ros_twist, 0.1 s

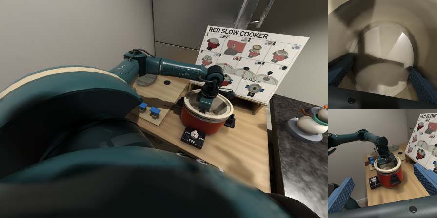R 522 -168 341, -17 97 -18, 99 17 0, 110. L 458 204 74, 3 -6 -100, -93 -38 0, 103. Base. Head 50 49. Camera 80 60 504, 42 51 -75, 77 -64 0

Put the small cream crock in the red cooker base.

right_twist: {linear: {x: 0.000, y: 0.000, z: 0.000}, angular: {x: 0.00, y: 0.00, z: 0.00}}
right_gripper: {position: 0.110}
left_twist: {linear: {x: 0.000, y: 0.000, z: 0.000}, angular: {x: 0.00, y: 0.00, z: 0.00}}
left_gripper: {position: 0.110}
cmd_vel: {linear: {x: 0.000, y: 0.000}, angular: {z: 0.00}}
head: {pan: 0.00, tilt: 0.00}
